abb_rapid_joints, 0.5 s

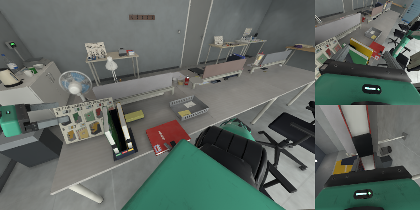R joints -10 61 -64 100 101 71 -129, 355 -419 17, 98 -15 -16, -15 6 -99, 34. L joints 88 40 -81 105 -52 37 -39, 575 -22 521, 4 -93 -36, -100 -5 2, 110. Torso joints 739. Base. Camera 111 -63 791, 52 -56 -64, -73 -68 0
T_ROB_R: MoveAbsJ [-10.1,60.8,-64.5,100.3,100.8,71.4,-129.1], vmax, fine, tool0;
T_ROB_R: g_MoveTo 34.5;
T_ROB_L: MoveAbsJ [88.3,40.4,-80.7,104.9,-52.2,36.9,-38.7], vmax, fine, tool0;
T_ROB_L: g_MoveTo 110.0;
Set_torso [739.2];
Set_base [0.0,0.0,0.0];

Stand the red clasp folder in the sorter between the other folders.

T_ROB_R: MoveAbsJ [-8.8,69.3,-64.2,112.3,109.0,68.8,-132.2], vmax, fine, tool0;
T_ROB_R: g_MoveTo 0.0;
T_ROB_L: MoveAbsJ [88.3,40.5,-80.6,104.9,-52.2,36.9,-38.8], vmax, fine, tool0;
